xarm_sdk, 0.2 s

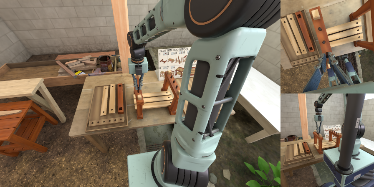R 456 68 996, 0 0 -100, -1 -100 0, 11. Base. Camera -5 123 1458, 65 -10 -75, -15 -99 0
arm.set_servo_cartesian([456.2, 67.6, 995.7, 179.8, -0.3, -0.6])
arm.set_gripper_position(66)
base.move(0.0, 0.0, 0.0)

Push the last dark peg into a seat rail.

arm.set_servo_cartesian([456.2, 67.6, 986.7, 179.8, 0.0, -0.6])
arm.set_gripper_position(0)
